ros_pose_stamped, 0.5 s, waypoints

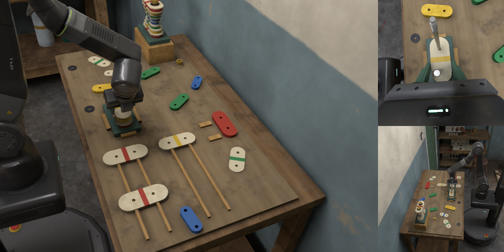R 401 72 81, -1 52 -86, 100 3 0, 51. Camera 250 -843 823, 29 69 -67, 93 -36 4
pose: {position: {x: 0.4007, y: 0.0718, z: 0.0814}, orientation: {x: -0.669, y: -0.693, z: -0.187, w: 0.191}}
gripper: {position: 0.0509}

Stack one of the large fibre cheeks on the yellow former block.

pose: {position: {x: 0.4006, y: 0.0722, z: 0.0747}, orientation: {x: -0.669, y: -0.693, z: -0.187, w: 0.191}}
gripper: {position: 0.0659}
